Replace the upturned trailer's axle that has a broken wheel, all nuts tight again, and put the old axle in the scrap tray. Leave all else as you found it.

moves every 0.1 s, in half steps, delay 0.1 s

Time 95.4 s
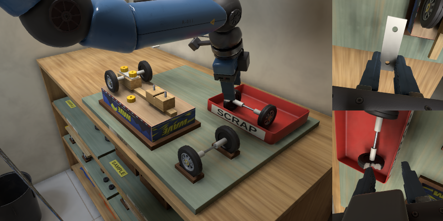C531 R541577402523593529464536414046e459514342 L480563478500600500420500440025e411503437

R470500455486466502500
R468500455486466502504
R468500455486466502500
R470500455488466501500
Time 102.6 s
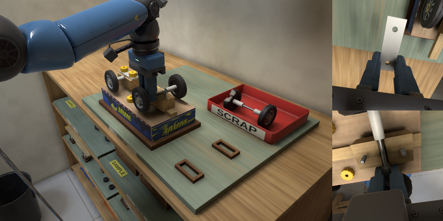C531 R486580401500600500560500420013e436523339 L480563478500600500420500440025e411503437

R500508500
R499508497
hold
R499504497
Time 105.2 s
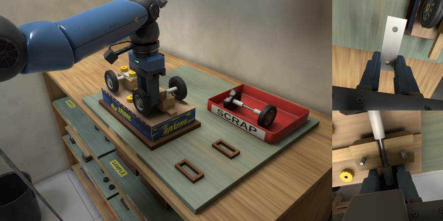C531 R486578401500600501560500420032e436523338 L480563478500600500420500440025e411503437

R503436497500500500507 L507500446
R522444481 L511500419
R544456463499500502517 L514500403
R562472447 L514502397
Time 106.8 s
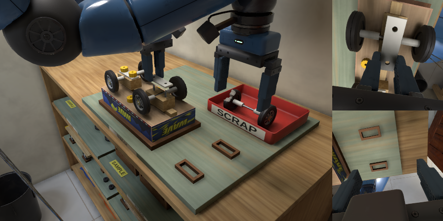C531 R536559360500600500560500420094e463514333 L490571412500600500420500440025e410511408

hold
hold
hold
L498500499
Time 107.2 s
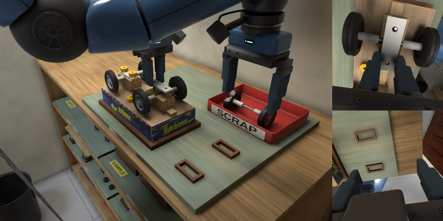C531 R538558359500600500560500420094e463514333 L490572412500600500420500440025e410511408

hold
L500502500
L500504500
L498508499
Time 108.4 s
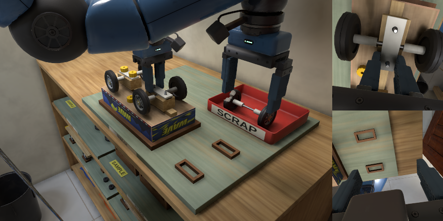C531 R538559359500600500560500420094e463514333 L489577412500600500420500440025e410511408

L500504500
hold
hold
L500500500500500500510
L500500500500500500509
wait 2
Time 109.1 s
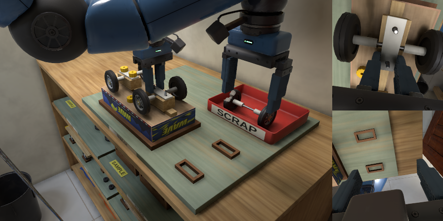C531 R538559359500600500560500420094e463514333 L489578412500600500420500440025e410511408

hold
hold
L498500499
hold
hold
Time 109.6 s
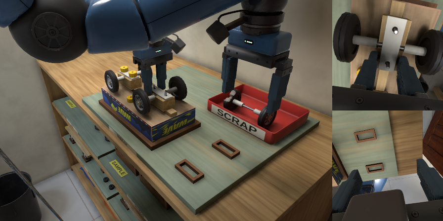C531 R538559359500600500560500420094e463514333 L489578412500600500420500440034e410511408

hold
L500478500
L497458501500498500500
L482456505501488498500
L462466511500476500500
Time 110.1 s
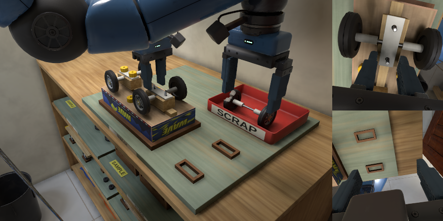C531 R538559359500600500560500420094e463514333 L489572412500600500421500439034e407513408

L438484520500460500500
L423500524500450500500
L434526520499458502500
L457546511499474502500
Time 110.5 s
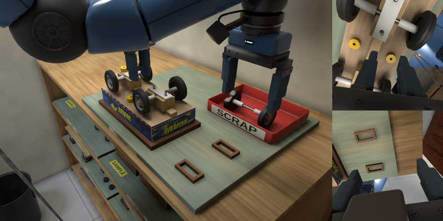C531 R538559359500600500560500420094e463514333 L475570416501600500443501418034e394519409

L480550504500488500500
L496540500
L502520501
hold
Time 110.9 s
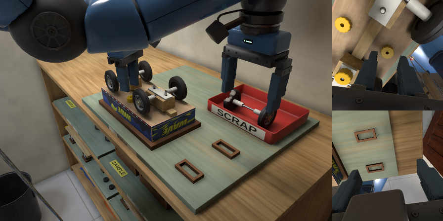C531 R538559359500600500560500420094e463514333 L471580417500600500450500413034e391521409

hold
hold
L498500499
L500502500
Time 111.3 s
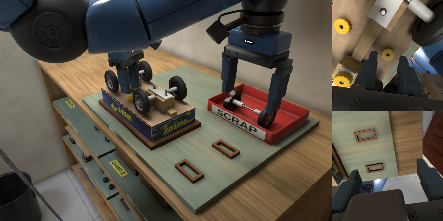C531 R538558359500600500560500420094e463514333 L471579417501600500450500413034e391521409

L500512500
L500522500
L500528500
L500528500
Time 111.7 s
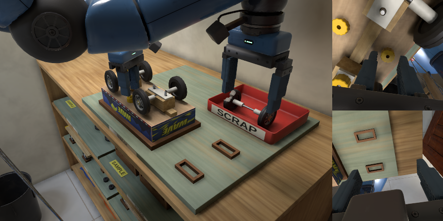C531 R538559359500600500560500420094e463514333 L471583417500600500450500413034e392521409

L500526500
L498520499
L498512499
hold
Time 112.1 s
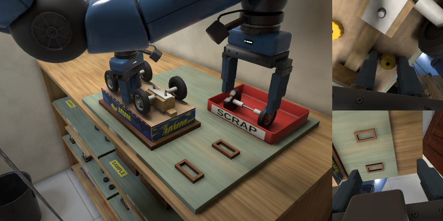C531 R538559359500600500560500420094e463514333 L471588417500600500450500413034e392520409

hold
L499500502500498500486
hold
hold
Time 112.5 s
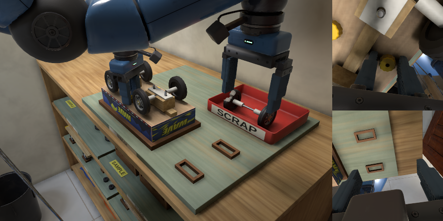C531 R538559359500600500560500420094e463514333 L471589417500600500451500413034e392520409

hold
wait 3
L500498500500500500494
hold
hold
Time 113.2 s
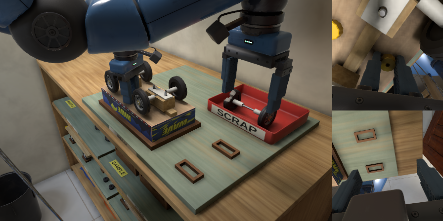C531 R538559359500600500560500420094e463514333 L471589417500600500451500413025e392520409

hold
L498476499
L498454499
L500444500
L501442498
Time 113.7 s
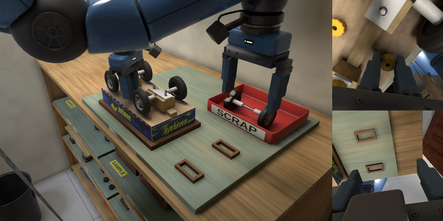C531 R538559359500600500560500420094e463514333 L471582417501600500451500413025e391521409

L503440497
L510446493
L534464478500492500500
L560484461499484502500
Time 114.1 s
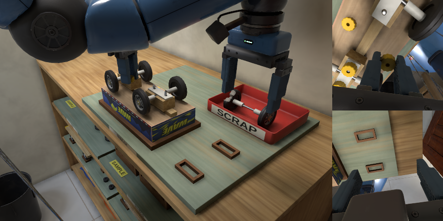C531 R538558359500600500560500420094e463514333 L473570416501600500451500413025e395519409

L577494452500480500500
L582498450500480500500
L574500453500482500500
L561504462501484498500
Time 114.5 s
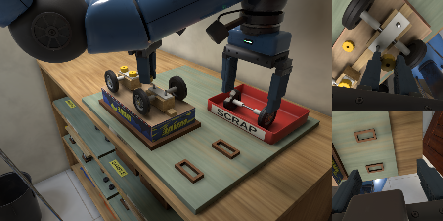C531 R538559359500600500560500420094e463514333 L490569406499600500465500406025e412509405

L537514477499490497500
L516518490
L503512497
L500504500
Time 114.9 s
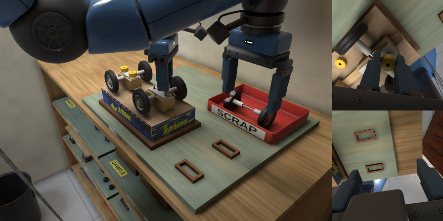C531 R538559359500600500560500420094e463514333 L497572401500600500470500404025e417505404

hold
hold
hold
L497504501
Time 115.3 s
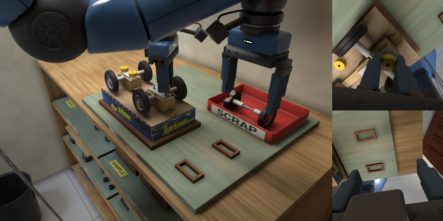C531 R538559359500600500560500420094e463514333 L497572401500600500470500405025e417505404

L497508501
L498510499
L500510500
L500510500
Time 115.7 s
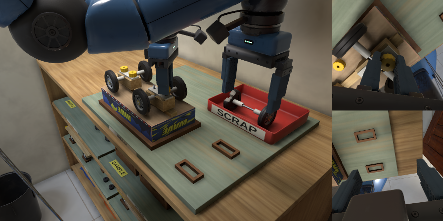C531 R538559359500600500560500420094e463514333 L497574401500600500470500405025e417505404

L500508500
hold
hold
L500500500500544500500
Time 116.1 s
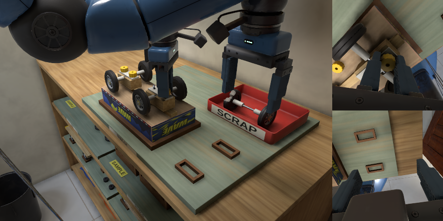C531 R538559359500600500560500420094e463514333 L497576401500600500470500405025e418505404

L500500500500590500500
L500500500500606500500
L500500500500608500500
L500500500500608500500
